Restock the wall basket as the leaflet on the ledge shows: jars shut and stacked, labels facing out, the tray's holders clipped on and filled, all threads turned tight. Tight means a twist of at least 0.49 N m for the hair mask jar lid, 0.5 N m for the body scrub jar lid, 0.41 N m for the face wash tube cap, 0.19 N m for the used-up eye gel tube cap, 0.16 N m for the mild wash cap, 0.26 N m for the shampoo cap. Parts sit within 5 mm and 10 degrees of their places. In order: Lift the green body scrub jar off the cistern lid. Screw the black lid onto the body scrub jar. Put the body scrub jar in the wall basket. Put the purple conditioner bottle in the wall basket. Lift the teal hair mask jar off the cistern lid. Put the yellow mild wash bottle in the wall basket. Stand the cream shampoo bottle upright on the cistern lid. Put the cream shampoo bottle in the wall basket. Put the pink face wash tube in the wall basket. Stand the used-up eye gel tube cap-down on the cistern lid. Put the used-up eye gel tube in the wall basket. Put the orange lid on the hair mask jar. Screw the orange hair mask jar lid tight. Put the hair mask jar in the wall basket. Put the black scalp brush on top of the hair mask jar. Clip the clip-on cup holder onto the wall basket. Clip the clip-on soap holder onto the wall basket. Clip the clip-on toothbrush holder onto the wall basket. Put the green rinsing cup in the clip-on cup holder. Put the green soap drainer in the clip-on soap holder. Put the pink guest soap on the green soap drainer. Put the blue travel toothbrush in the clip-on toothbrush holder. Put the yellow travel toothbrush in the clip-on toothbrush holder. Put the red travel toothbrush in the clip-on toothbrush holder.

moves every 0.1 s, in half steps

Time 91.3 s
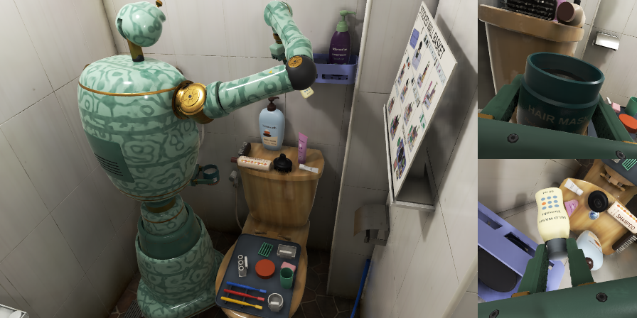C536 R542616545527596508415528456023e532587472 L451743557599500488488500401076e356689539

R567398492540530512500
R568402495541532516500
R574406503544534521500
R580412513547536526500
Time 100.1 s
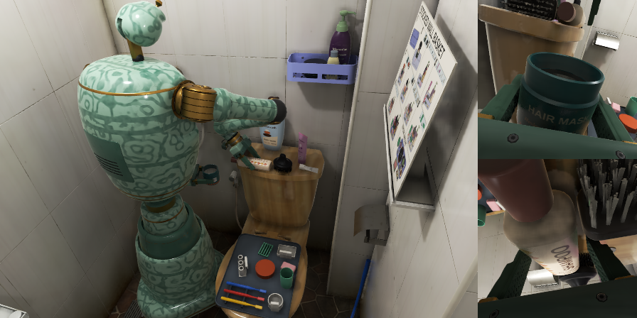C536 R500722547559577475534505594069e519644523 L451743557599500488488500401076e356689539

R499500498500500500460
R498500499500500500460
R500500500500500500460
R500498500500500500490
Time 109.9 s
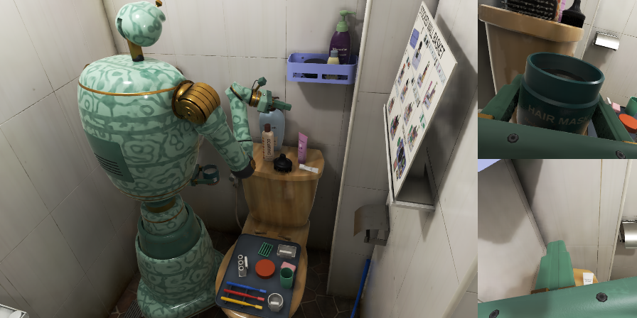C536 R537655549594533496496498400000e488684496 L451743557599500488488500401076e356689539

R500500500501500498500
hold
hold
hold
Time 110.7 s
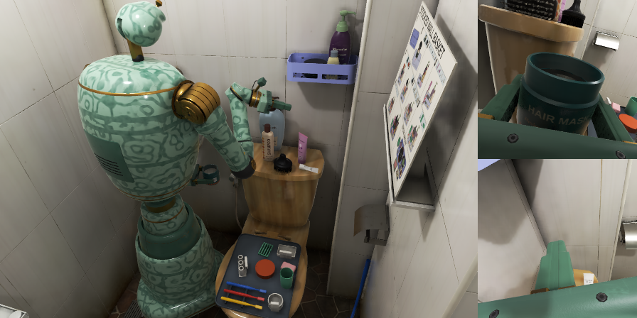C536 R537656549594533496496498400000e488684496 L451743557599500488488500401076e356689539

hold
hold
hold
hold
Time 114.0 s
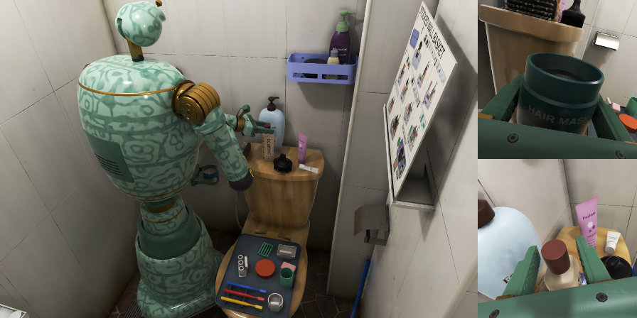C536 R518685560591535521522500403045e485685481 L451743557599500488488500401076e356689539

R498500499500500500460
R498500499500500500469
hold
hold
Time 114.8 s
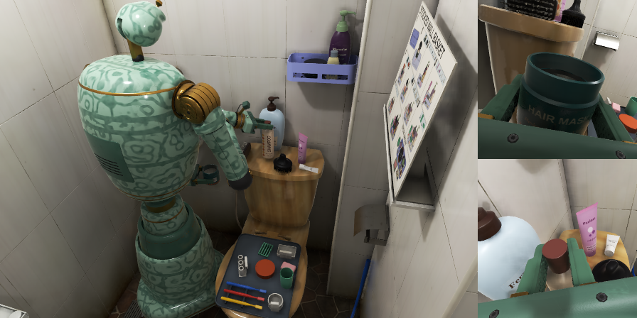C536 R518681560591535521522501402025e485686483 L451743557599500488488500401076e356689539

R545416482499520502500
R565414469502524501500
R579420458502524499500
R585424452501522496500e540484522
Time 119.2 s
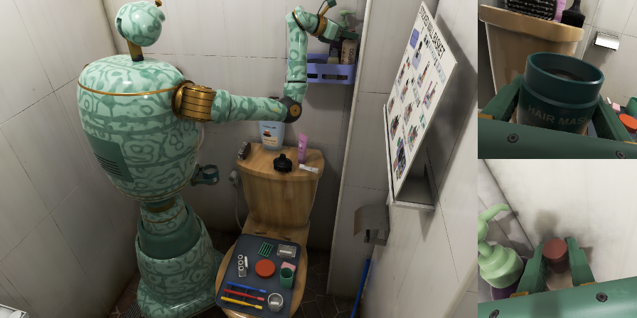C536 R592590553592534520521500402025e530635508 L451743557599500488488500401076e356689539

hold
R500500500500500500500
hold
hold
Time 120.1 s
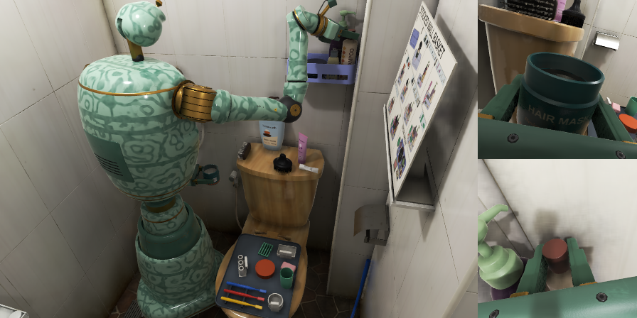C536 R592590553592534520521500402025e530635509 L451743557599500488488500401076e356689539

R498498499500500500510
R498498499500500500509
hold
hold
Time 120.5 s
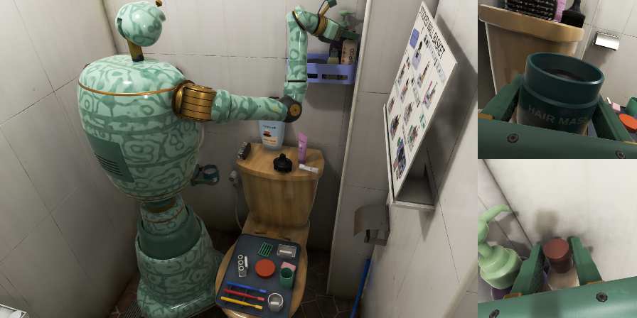C536 R592590553592534520521500402034e530635509 L451743557599500488488500401076e356689539

R497498497
R483492495
R463482491
R444470484499504496500
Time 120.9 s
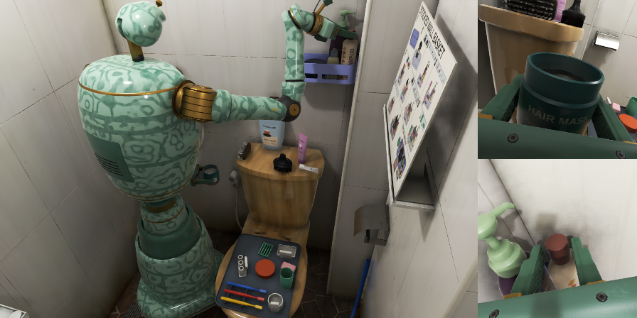C536 R588589552592534520521500402034e529635511 L451743557599500488488500401076e356689539

R436472471499510487500
R438504447500522473500
R448544429500530463534
R467580432495524467500
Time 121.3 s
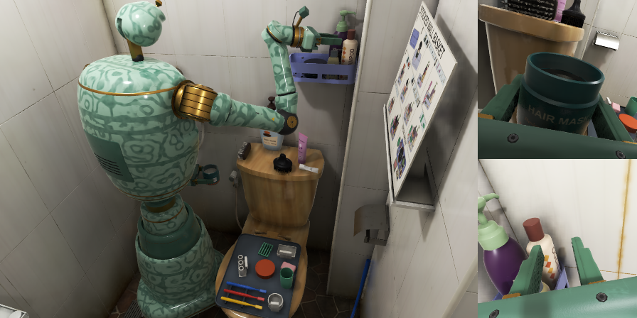C536 R576590542598517507507498400036e527645505 L451743557599500487487500401076e356689539

R486602448491514481500
R498614462488508492500
R503620470487502501500
R502624478487496509500
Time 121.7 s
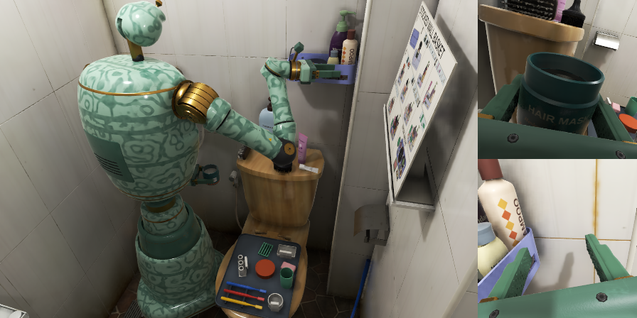C536 R574617532600509501502489401068e522658480 L451743557599500487487500401076e356689539

R501626484487492515500
R496628491488490519500
R490630497489486524500
R482630505489480530500
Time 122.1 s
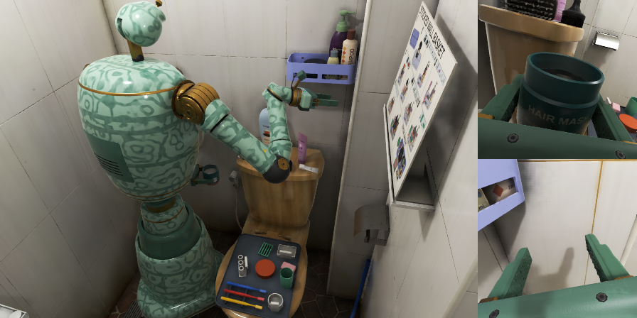C536 R574641531597521507511482402068e515662462 L451743557599500488488500401076e356689539

R469628512490476535500
R455622520491472537500
R442618527492470541500
R429610536496470544500
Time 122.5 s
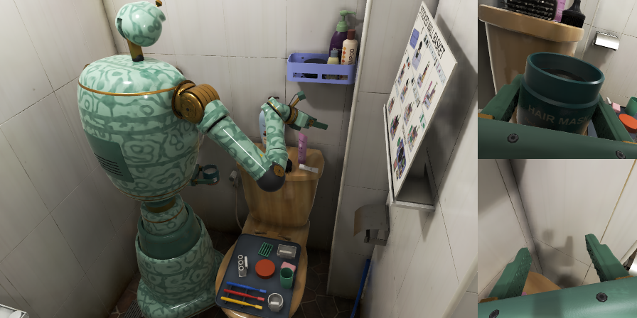C536 R564668535585547523535482408068e510662453 L451743557599500488488500401076e356689539

R421602542497470547500
R420590546497474545500
R428574542499482541500
R447548533499490531500
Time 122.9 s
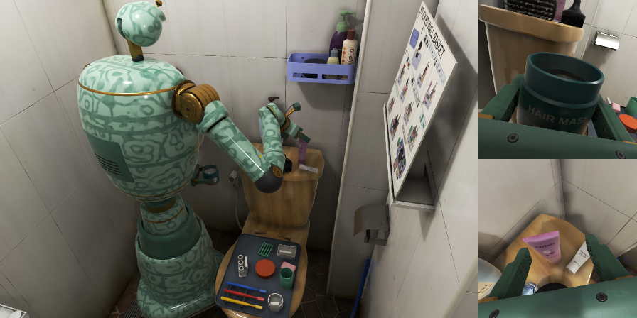C536 R547689544558573536555497417068e508664454 L451743557599500488488500401076e356689539

R467528522498494520500
R485512510
R495502503501498502500
hold
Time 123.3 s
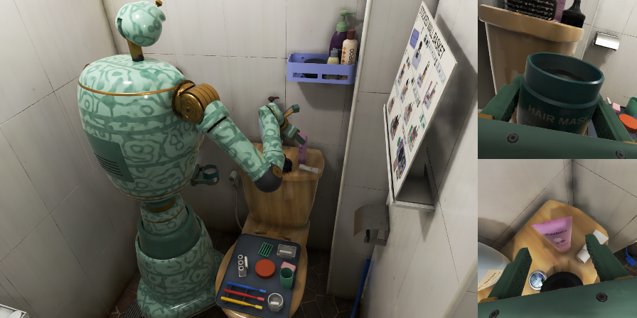C536 R544691546553577537557500418068e508665456 L451743557599500488488500401076e356689539

R501498498500500500500
hold
hold
R507510506
R516522511
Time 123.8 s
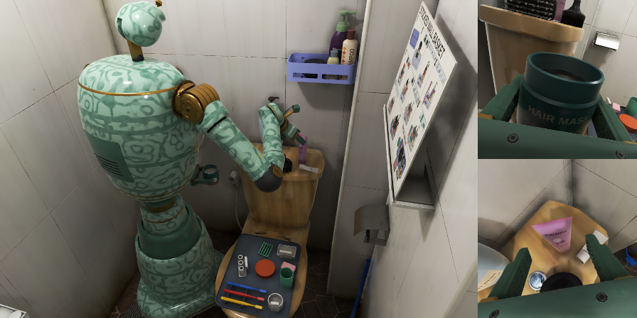C536 R544691546553577537557500418068e508665456 L451743557599500488488500401076e356689539

R521532514
R522534517e496512515
R520532516e496512515
R519528514e498508514
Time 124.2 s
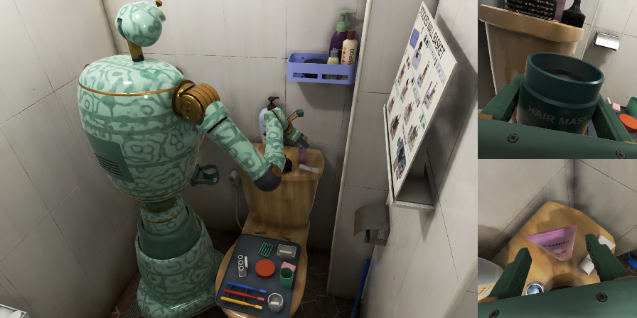C536 R549699550553577536557500418068e508667460 L451743557599500488488500401076e356689539

R518524511e499504510
R512518508e500504508
R507508504e501502504
hold
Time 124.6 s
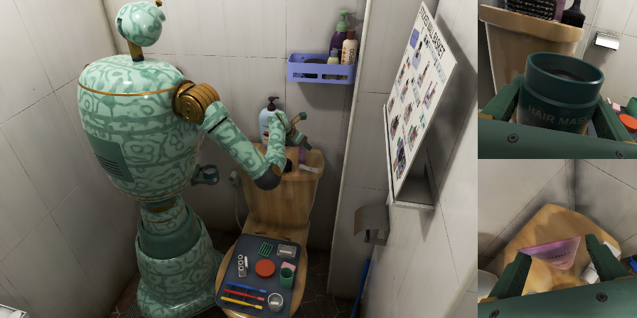C536 R552703552553577536557500418068e508668462 L451743557599500488488500401076e356689539

hold
R498500499500500500460
R500500500499500502460
R500500500499500502460
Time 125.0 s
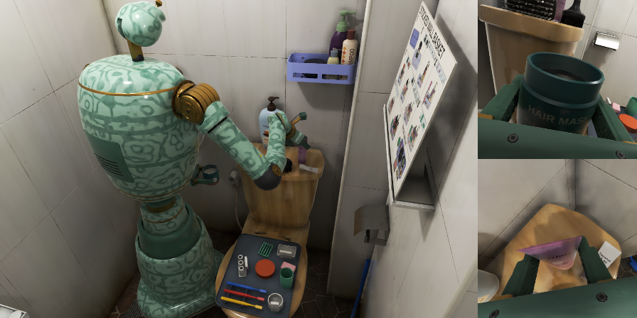C536 R552703552552577536557500418047e508668462 L451743557599500488488500401076e356689539

R500498500500500500490
R498498499501500498490
R498498499500500500490
hold
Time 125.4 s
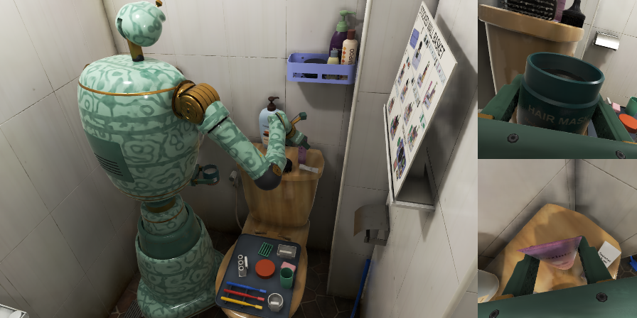C536 R552703552552577536557500418047e508668462 L451743557599500488488500401076e356689539

hold
hold
hold
R501480498
R501456498
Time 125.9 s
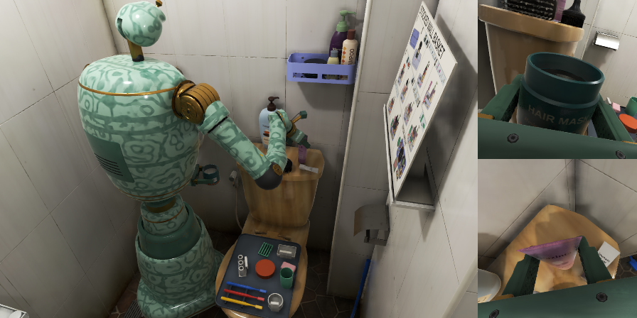C536 R552701552552577536557500418047e509668462 L451743557599500488488500401076e356689539

R499426498500498500500e518482501
R497402495498494501500e529472502
R499384489496486501500e542454498
R500382485495478503500e549438487
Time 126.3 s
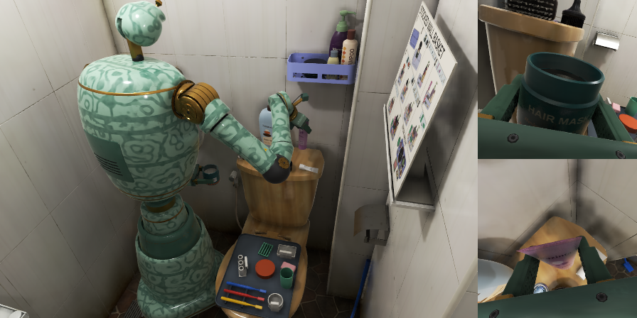C536 R552680550549578539563499422047e515661461 L451743557599500488488500401076e356688539

R499380481495472503500e551424481
R499380481493470502500e549414481
R499378481493470502500e545408482
R499378481493474502500e539406488
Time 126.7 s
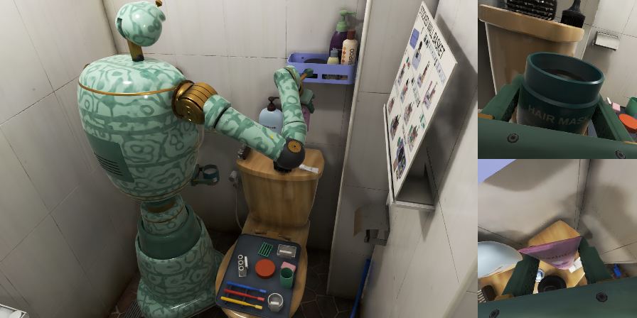C536 R552655546539581544578497437047e525644457 L451743557599500488488500401076e356688539

R501376484495480503500e535406495
R499378487495486503500e530410504
R501378490498490501500e525422514
R500376492498492499500e524438534
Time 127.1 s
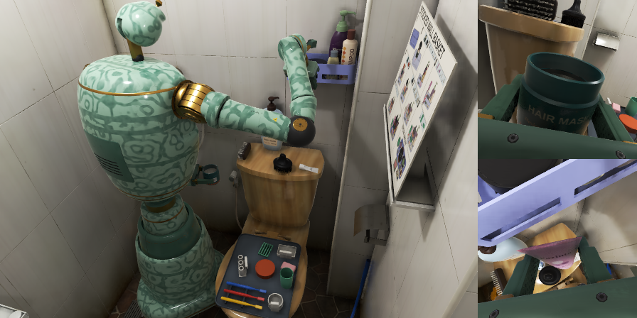C536 R552629544534583545584496446046e532625458 L451743557599500488488500401076e356688539

R501376498499494502500
R501378504
R499378510
R497378518504498499500
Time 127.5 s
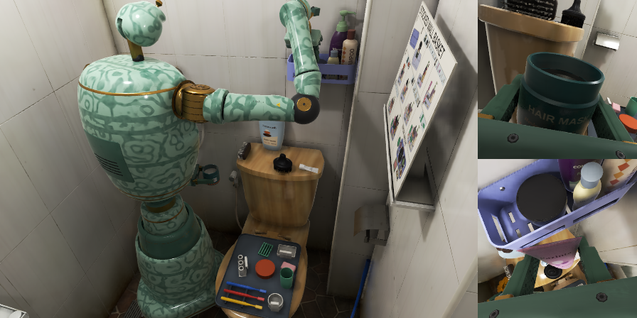C536 R552604545532583545585496448046e536613470 L451743557599500488488500401076e356689539

R494380534506496500500e505414556
R491390552506494500500e497412553 Le503496503
R488418578511486499500e493434560
R483452601513478498500
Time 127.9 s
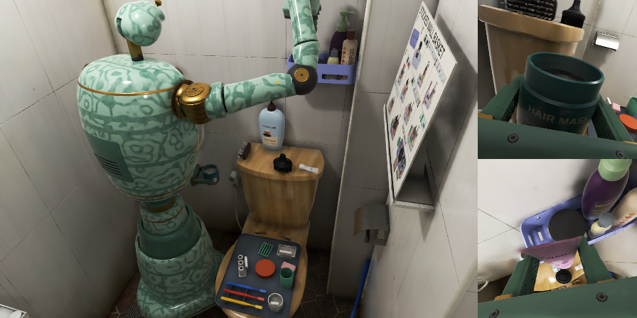C536 R550584559527582551589499454046e536596483 L451743557599500488488500401076e357688539

R482488607513474498500
R481514596511476497500
R486522569509482496500
R490516541507488498500
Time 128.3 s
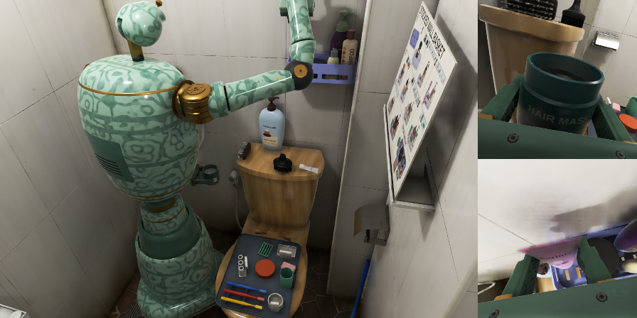C536 R547586576520578559595499468046e535599498 L451743557599500488488500401076e356689539

R495508517
hold
hold
hold
R496514499500498500500
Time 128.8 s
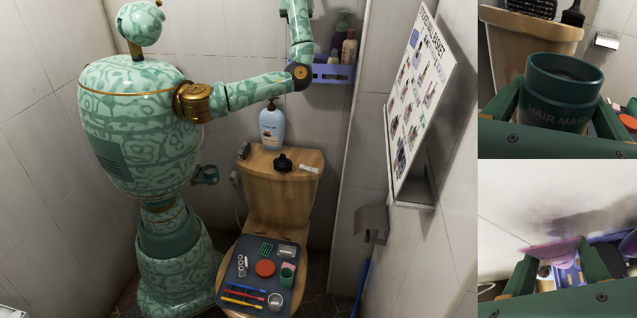C536 R547587578519577561595500470046e535601499 L451743557599500488488500401076e356689539

R494530498500496500500
R497544497
R499554498
R498558499
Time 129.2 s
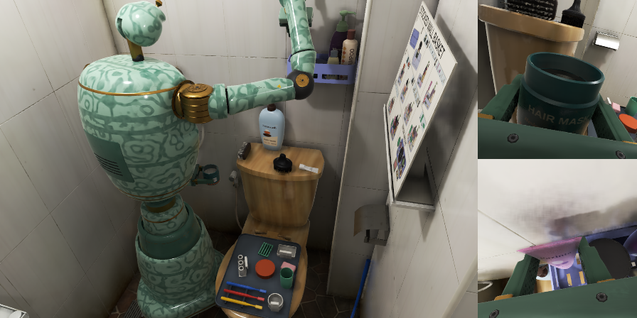C536 R546596578518577561596500472046e537608496 L451743557599500488488500401076e356689539

R500554500
R501544498
R501532498
R498524499
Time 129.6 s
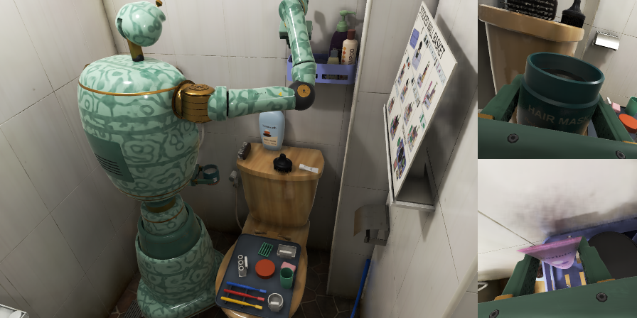C536 R546606578518577561596500471046e537615492 L451743557599500488488500401076e356689539

R498518499
R498510499
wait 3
R500500500
R500502500
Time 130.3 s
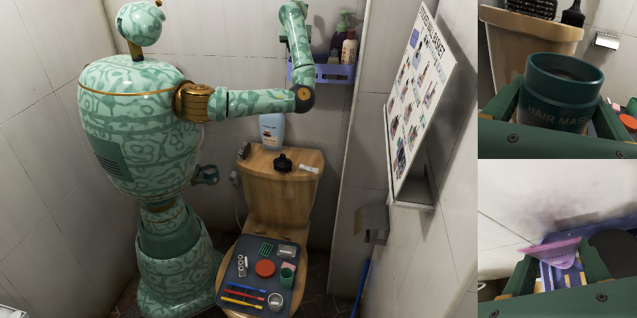C536 R546609578518577561596500472046e537616491 L451743557599500488488500401076e356689539

R498504499
R500498500
R500498500
hold
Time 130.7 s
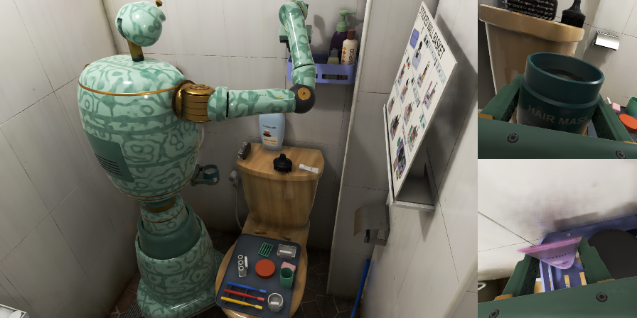C536 R546609578518577561596500472046e537616491 L451743557599500488488500401076e356689539

hold
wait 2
R498500499500500500510
R498498499500500500509
hold
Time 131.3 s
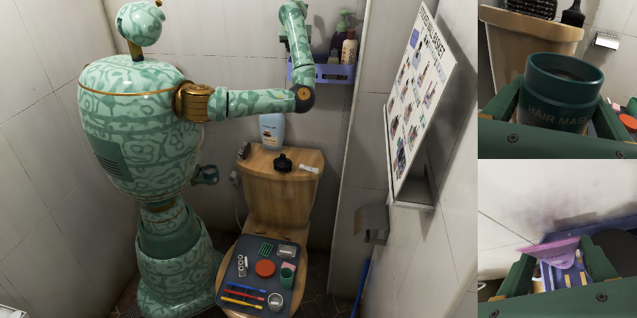C536 R546609578518577561596500472055e537616491 L451743557599500488488500401076e356689539

hold
R498496493
R493486479
R488474461
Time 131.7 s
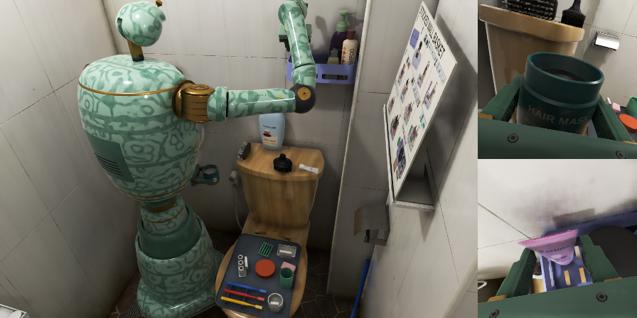C536 R546608576518577561596500472055e537616490 L451743557599500488488500401076e356689539

R483464443499502502500
R480472426495508509500
R479510408490520522500
R482552403483532530488
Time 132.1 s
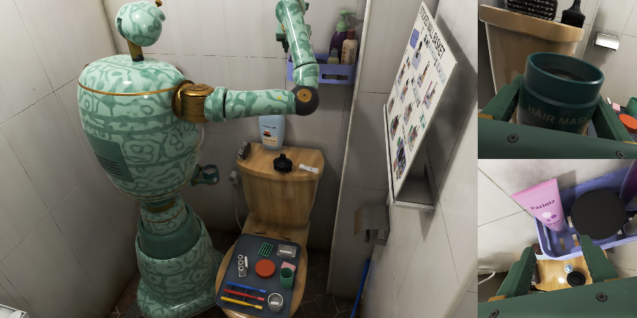C536 R542604561517580557593506465055e537610477 L451743557599500488488500401076e356689539

R491588416480538534500
R498608435480540534500
R502618449480540534500
R506620456478540531500
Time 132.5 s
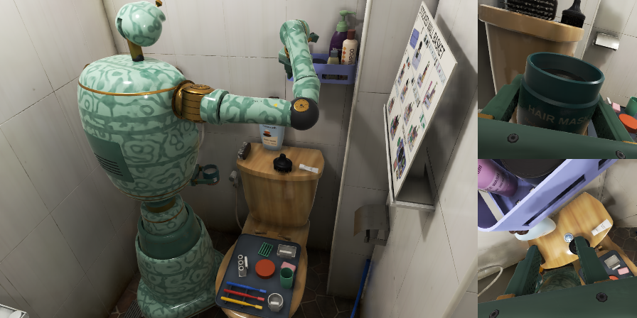C536 R541626546510590541576520438043e533612460 L451743557599500488488500401076e356689539

R510622465479542529500
R512622474481544530500
R516624482480544532500
R518624487480544532500
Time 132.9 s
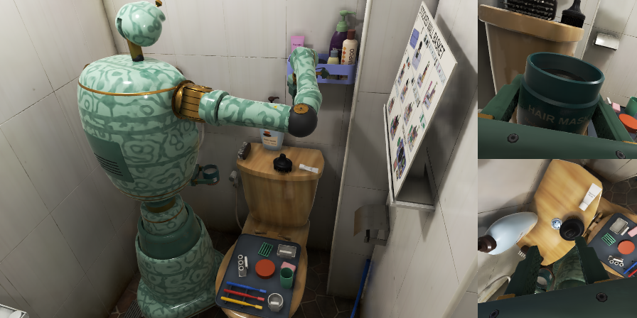C536 R544652540499597526546523414043e532615456 L451743557599500488488500401076e356689539

R517622492483544530500
R518620497483544529500
R518622497484542527500
R518622497486540525500
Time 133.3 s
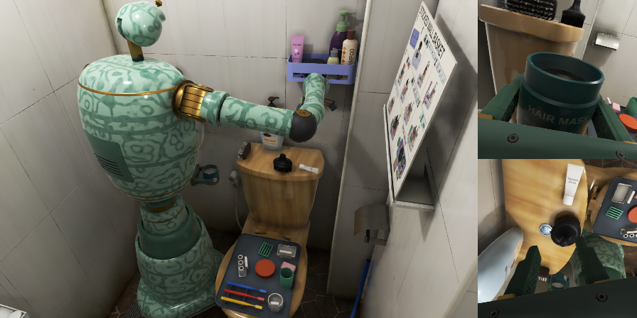C536 R547679539484598515512517402043e533623461 L451743557599500488488500401076e356689539

R518620497488540521500
R517618499486540519500
R517610499487536517500
R513594498488530513500
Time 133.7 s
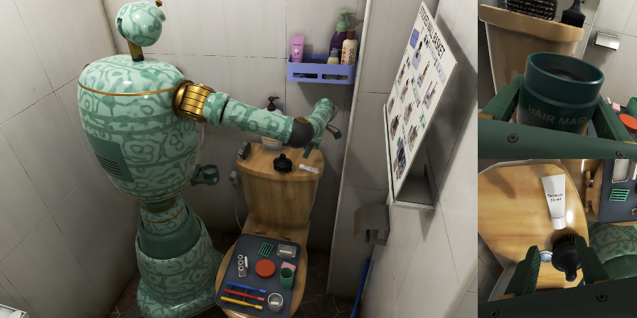C536 R551707538471595511478504402043e533634470 L451743557599500488488500401076e356689539

R509566496491520510500e497526532
R506538500494512505500
R504514501
hold
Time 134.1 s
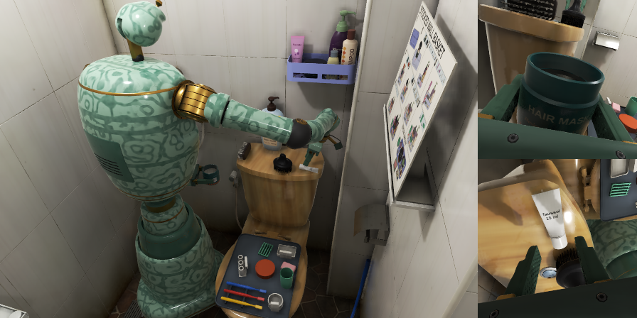C536 R552715537469594509471500404043e532638475 L451743557599500488488500401076e356689539

R500498500
hold
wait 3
R499498502
hold
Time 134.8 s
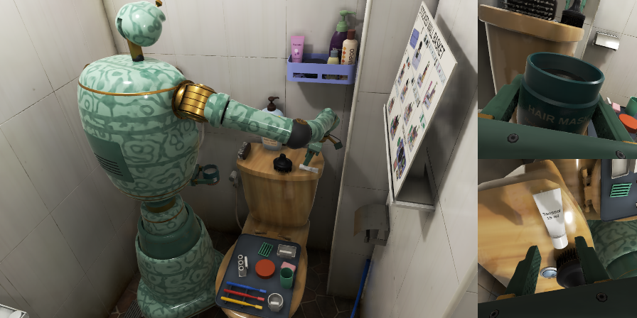C536 R552714538469595510471500404043e532638475 L451743557599500488488500401076e356689539

R500498500
hold
R500498500500500500503
R502492499498500493500
R507484496494500484500
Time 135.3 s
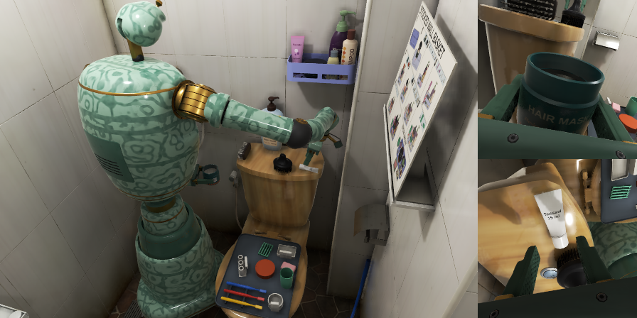C536 R553713537472596508471500404046e532637474 L451743557599500488488500401076e356689539

R508480494493500479500
R508482494493498479500
R507488496496498486500
R502494499
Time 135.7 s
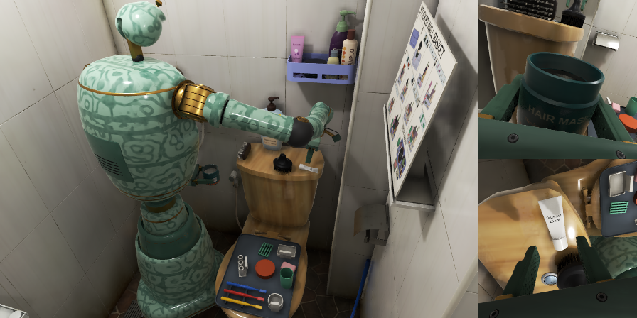C536 R555710537484599505472500404046e533635472 L451743557599500488488500401076e356689539

hold
hold
R498512499
R498526501
R496536501
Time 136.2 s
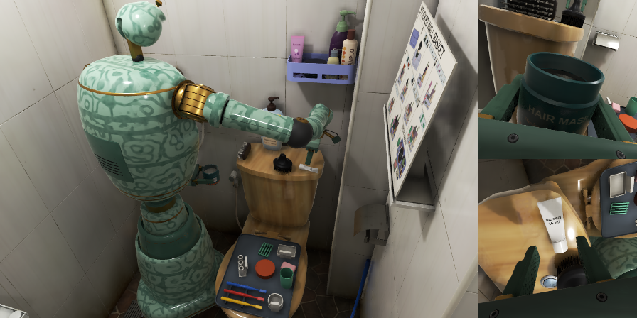C536 R554713537484599505472500404046e533636472 L451743557599500488488500401076e356689539

R494540500
R494540500
R496536501
R496528501
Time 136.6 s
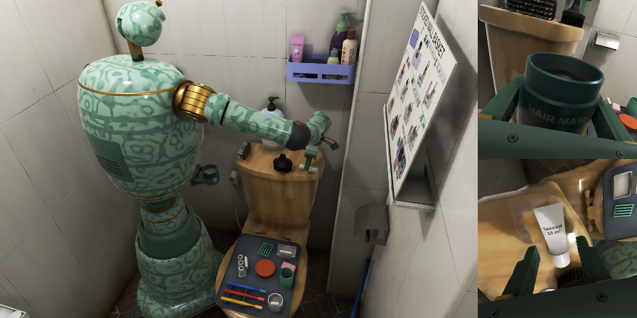C536 R553722537484599505472500404046e531640474 L451743557599500488488500401076e356689539

R496520501
R498512501
hold
hold
